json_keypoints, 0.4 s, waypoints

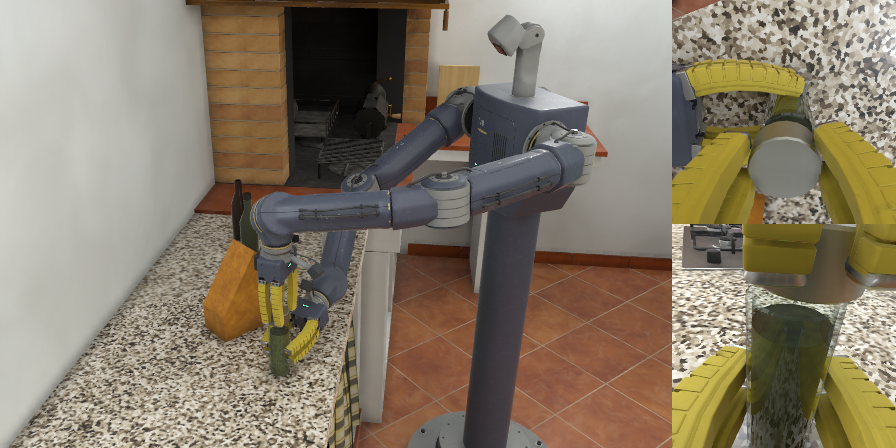R 803 281 58, 75 63 -21, 64 -77 0, 43. L 794 275 151, 0 0 -100, 66 75 0, 41. Camera 1109 1441 932, -32 -85 -42, -93 36 0
{"right": {"points": [713.1, 206.3, 83.7, 783.2, 305.4, 58.3, 823.2, 257.4, 58.2]}, "left": {"points": [794.3, 275.7, 270.5, 814.4, 298.3, 150.4, 774.2, 252.3, 150.6]}}

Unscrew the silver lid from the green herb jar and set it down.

{"right": {"points": [712.7, 206.7, 82.6, 785.7, 302.4, 57.6, 820.0, 261.3, 57.4]}, "left": {"points": [793.7, 277.4, 275.6, 811.2, 296.5, 155.6, 776.2, 258.0, 155.7]}}
